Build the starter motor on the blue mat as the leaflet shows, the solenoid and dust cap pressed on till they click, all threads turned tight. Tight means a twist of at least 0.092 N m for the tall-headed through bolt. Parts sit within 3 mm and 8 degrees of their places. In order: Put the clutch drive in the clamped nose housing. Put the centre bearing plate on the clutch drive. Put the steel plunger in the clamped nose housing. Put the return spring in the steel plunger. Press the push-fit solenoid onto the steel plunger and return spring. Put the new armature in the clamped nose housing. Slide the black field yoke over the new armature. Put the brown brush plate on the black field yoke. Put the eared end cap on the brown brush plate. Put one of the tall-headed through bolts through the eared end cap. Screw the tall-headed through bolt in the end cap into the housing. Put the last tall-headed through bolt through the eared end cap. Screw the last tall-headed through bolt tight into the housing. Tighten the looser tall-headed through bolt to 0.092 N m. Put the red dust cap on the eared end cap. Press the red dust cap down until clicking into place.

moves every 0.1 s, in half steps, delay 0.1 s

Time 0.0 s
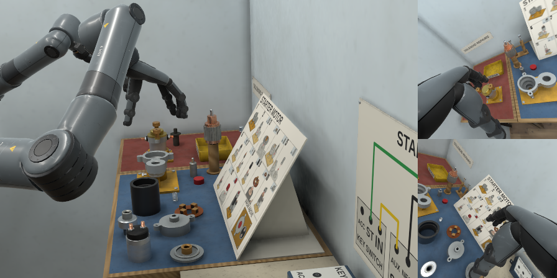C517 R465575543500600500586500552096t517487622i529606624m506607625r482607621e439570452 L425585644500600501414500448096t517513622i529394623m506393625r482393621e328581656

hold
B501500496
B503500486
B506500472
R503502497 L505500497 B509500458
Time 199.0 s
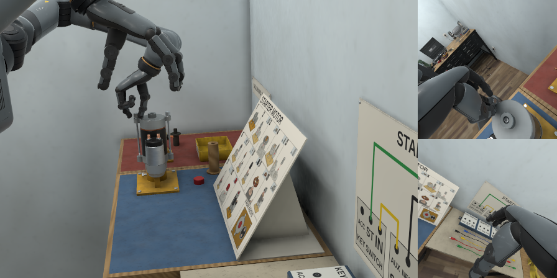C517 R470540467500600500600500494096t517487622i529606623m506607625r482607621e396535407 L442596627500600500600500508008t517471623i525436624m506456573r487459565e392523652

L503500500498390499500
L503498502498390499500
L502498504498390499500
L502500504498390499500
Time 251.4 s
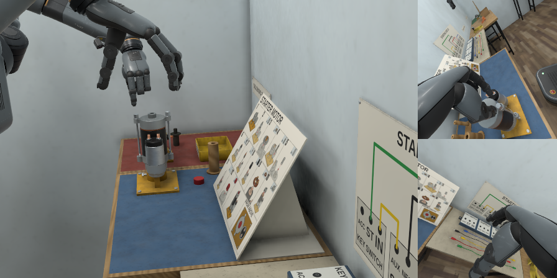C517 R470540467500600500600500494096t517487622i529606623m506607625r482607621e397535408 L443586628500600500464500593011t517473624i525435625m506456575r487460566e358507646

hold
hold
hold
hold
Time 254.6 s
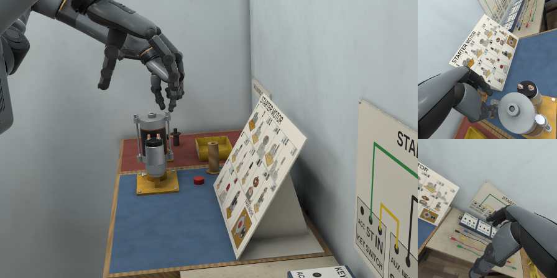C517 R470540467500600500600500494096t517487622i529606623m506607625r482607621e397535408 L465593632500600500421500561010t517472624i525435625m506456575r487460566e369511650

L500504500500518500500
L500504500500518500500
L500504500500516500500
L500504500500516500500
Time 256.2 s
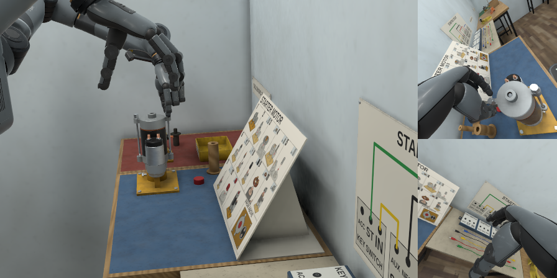C517 R470540467500600500600500494096t517487622i529606623m506607625r482607621e397535408 L466597631500600500462500592010t517472624i525435625m506456575r487460566e380519653

hold
hold
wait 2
L502500501
hold
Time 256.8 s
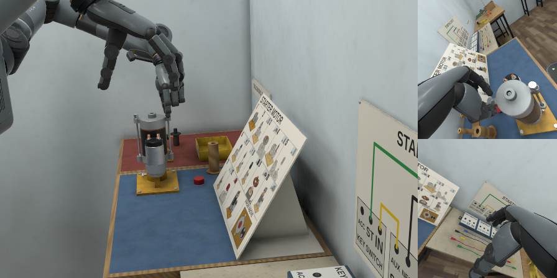C517 R470540467500600500600500494096t517487622i529606623m506607625r482607621e397535408 L466597631500600500464500593010t517472624i525435625m506456575r487460566e380519653

hold
hold
Lt500495500i500504500
L500498497501502498500
Lt500495500i500504500
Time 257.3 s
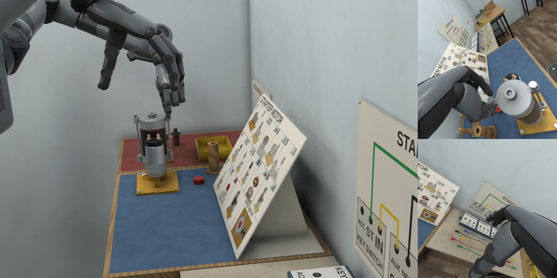C517 R470540467500600500600500494096t517487622i529606623m506607625r482607621e397535408 L466597631500600500464500593005t517469624i525438625m506456575r487460566e380519653

L500500500500504500500t500495500i500505500
L500500500500506500500t500500499
L501500498500506500500t500501500i499505500
L501500498500506500500t501492498i500506498
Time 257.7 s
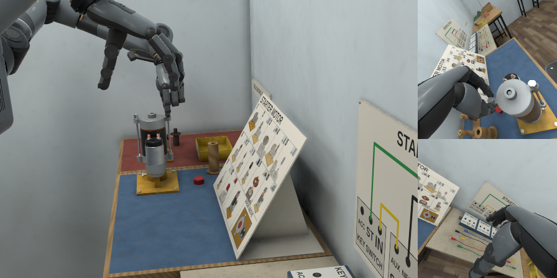C517 R470540467500600500600500494096t517487622i529606623m506607625r482607621e397535408 L466597631500600500467500595003t516468624i525441625m506456575r487460566e380520653

L500500500500510500500t503479493i499516492m500500497r500500498
L500500500500532500500t503477492i499517491r500500497
L500500497502556501500t503481493i499516493m500500497
L501498496502568501500t503481493i499517493m500500497r500500497
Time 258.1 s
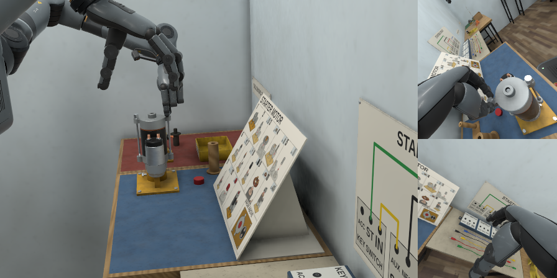C517 R470540467500600500600500494096t517487622i529606623m506607625r482607621e397535408 L466597631500600500491500600000t516465623i524442624m506456572r487460564e386523653

L501498496500568500500t504478492i499520491m500500497r500500497
L501498496500562500500t504475490i498523489m500500497
L501498496503556500500t505472488i498526487m500500497r500500497
L499500494503554500500t505470486i498529484m500500497e541510488
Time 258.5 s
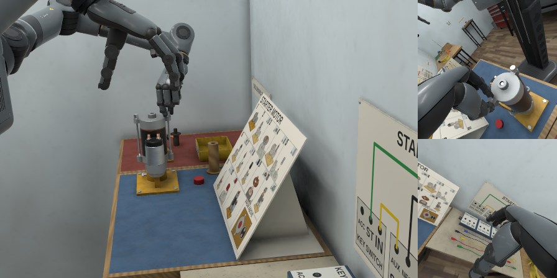C517 R470540467500600500600500494096t517487622i529606623m506607625r482607621e397535408 L466597631500600500538500593000t516464623i524443624m506456568r487460561e396529652

L501500496502554501500t506469486m500500497r500499497
L501500496502554501500t507469485m500500497
L501498496501552498500r500499498
L501500496501542498500
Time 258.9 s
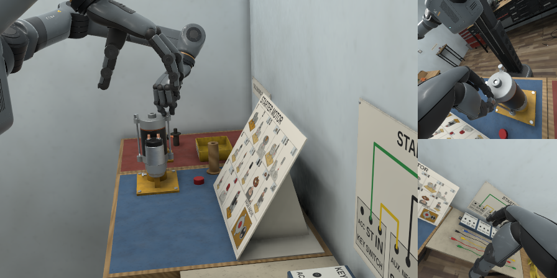C517 R470540467500600500600500494096t517487622i529606623m506607625r482607621e397535408 L465597631500600500571500571000t515464623i524443624m506456564r487459558e403531649

L501500496500532500500
L500500497500528500500m500499499r500499499
L500500497501524498500
L501500496501514498500
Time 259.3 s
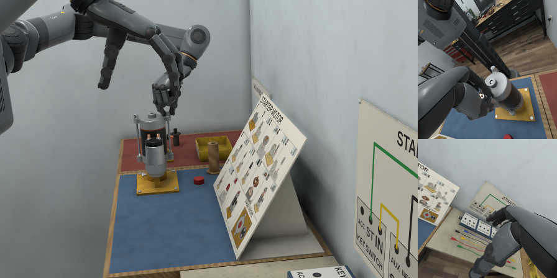C517 R470540467500600500600500494096t517487622i529606623m506607625r482607621e397535408 L465597631500600500584500554000t515464623i524443624m506455564r487458557e406532648

L501500496500506500500
hold
hold
L501498496t505476490i498523489
L501498496501498498500t502492498i499508497
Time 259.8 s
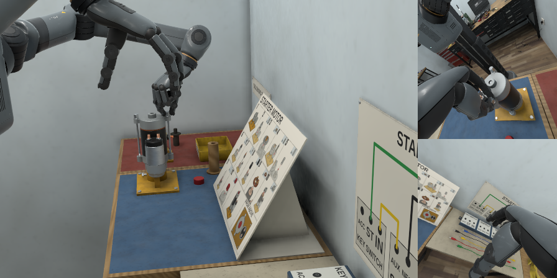C517 R470540467500600500600500494096t517487622i529606623m506607625r482607621e397535408 L465597631500600500586500552000t515464623i524443624m506455563r486458556e407532648

L502498497501496498500t500501500i500499500
L502498497500494500500t500501500i500499500
L502498497500490500500t500502500i500499500
L501500498500482500500t500502500i500499500
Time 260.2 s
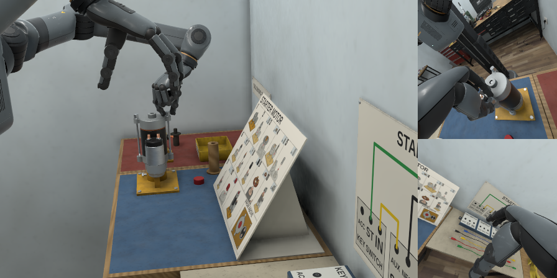C517 R470540467500600500600500494096t517487622i529606623m506607625r482607621e397535408 L466596630500600500583500556002t515466623i525440625m506455563r486458556e406532648

L500500500500464500500t500506500i500496500m500500502r500501502
L500500503500442500500t501505500i500495499m500501505r500501505
L499500504498422499500i500496500m500500506r500502506
L499500504498408499500i500499500m500500506r500501506
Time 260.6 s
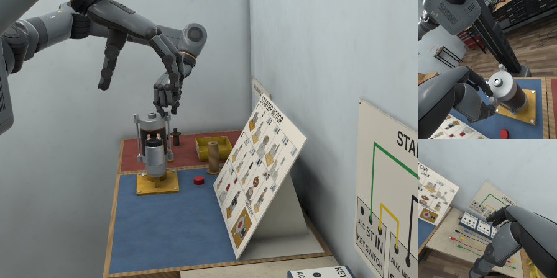C517 R470540467500600500600500494096t517487622i529606623m506607625r482607621e397535408 L466597631500600501546499589009t516471623i525435624m506455569r487460562e400530651

L499498504497400500500t501501500m500500506r500501505
L499498504497400500500m500501505r500500504
L499498504498402499500
L499498504498400499500
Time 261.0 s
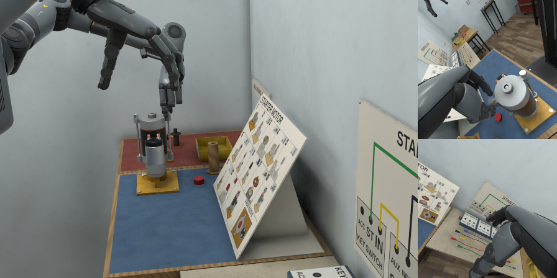C517 R470540467500600500600500494096t517487622i529606623m506607625r482607621e397535408 L466596631499600500481499598009t516472623i525436625m506456574r487460566e384522653

L498500503498400499500m500500501
L498500503498400499500
L496500502498400499500e442456481
L496498502498408499500
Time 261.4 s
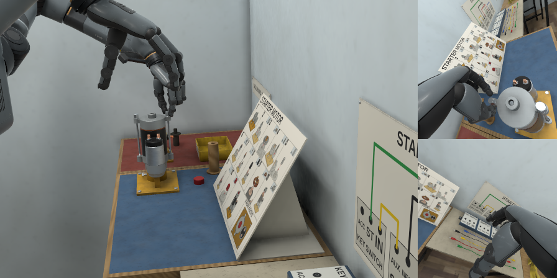C517 R470540467500600500600500494096t517487622i529606623m506607625r482607621e397535408 L466596632499600500414499550009t517472623i525436625m506456575r487460566e370511650

L498498499500444497500
hold
L503500500500498500500
hold
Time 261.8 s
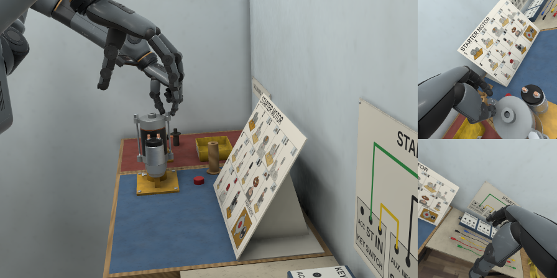C517 R470540467500600500600500494096t517487622i529606623m506607625r482607621e397535408 L466596632500600500407500536009t517472623i525436625m506456575r487460566e367508648

hold
L496502499
L494502501
hold
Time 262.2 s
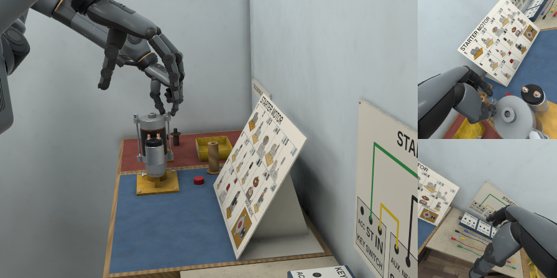C517 R470540467500600500600500494096t517487622i529606623m506607625r482607621e397535408 L465597632500600500407500536009t517472623i525436625m506456575r487460566e367508648

hold
hold
L502502501t500496500i499504500
hold
L501500498500502500500
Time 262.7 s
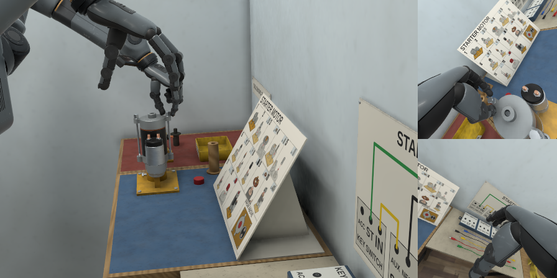C517 R470540467500600500600500494096t517487622i529606623m506607625r482607621e397535408 L465597632500600500407500536005t517469623i525438625m506456575r487460566e367508648

L501500498500504500500t500496500i499504500
L500502500500504500500i499504500
L500502500500504500500t500499500i499504500
L500502500500506500500t501495499i500506498
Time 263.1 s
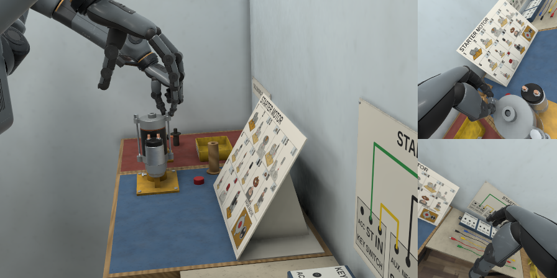C517 R470540467500600500600500494096t517487622i529606623m506607625r482607621e397535408 L465597632500600500408500539002t517467624i525441625m506456575r487460566e367508648

L500502500500508500500t502482494i498518492m500500497r500500498
L502502501500516500500t504471488i498527485r500500497
L502500501500524500500t504469486i497529484m500500497
L502500501500530500500t505469486i498529484m500500497r500500497
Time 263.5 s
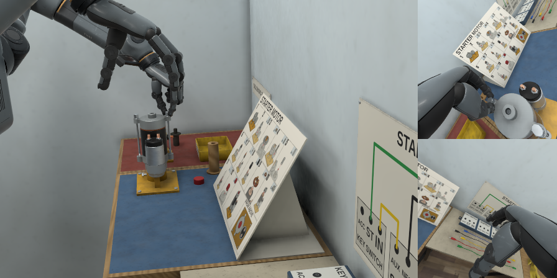C517 R470540467500600500600500494096t517487622i529606623m506607625r482607621e397535408 L465597632500600500415500552000t515464623i524443624m506456572r487460564e368510649

L502500501500530500500m500500497r500500497
L503500502500530500500m500500497
L503500502501530498500i498529483m500500497r500500497
L502500501501530498500
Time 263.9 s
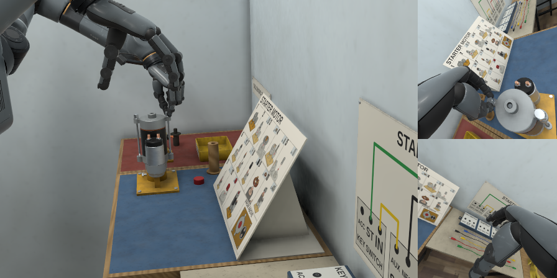C517 R470540467500600500600500494096t517487622i529606623m506607625r482607621e397535408 L466597631500600500427500568000t514464622i524443624m506456568r487460561e371513651

L503500502502528501500t508471486m500500497r500499497
L503500502502518501500
Lm500500497r500499498
hold
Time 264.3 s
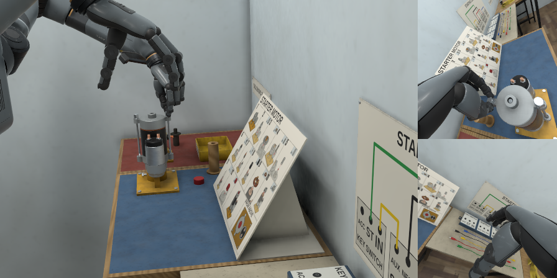C517 R470540467500600500600500494096t517487622i529606623m506607625r482607621e397535408 L466597631500600500437500578000t514464622i524443624m506456565r487459557e374515652

hold
L503500502500514500500t509471486m500499499r500499499
L503500502500528500500
L503500502500532500500
L502500501501530498500
